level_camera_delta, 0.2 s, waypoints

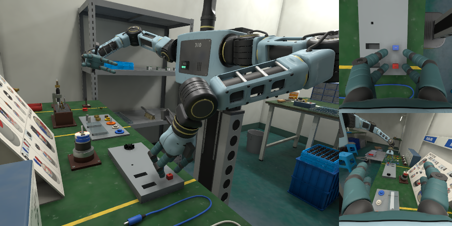R -307 35 878, 53 7 -84, -82 -20 -53, 112, tips 19 -66 131, 19 66 131, -19 66 131, -19 -66 131. L 11 270 459, -23 91 36, 84 0 54, 29, tips 18 22 131, 19 -23 131, -19 -23 131, -19 23 131. Base. Camera 323, 2 26 96, 100 -6 0

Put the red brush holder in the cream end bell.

R500500500500500500500 L500508500500500500489t500493498i500510497m500510497r500490497 B500500500
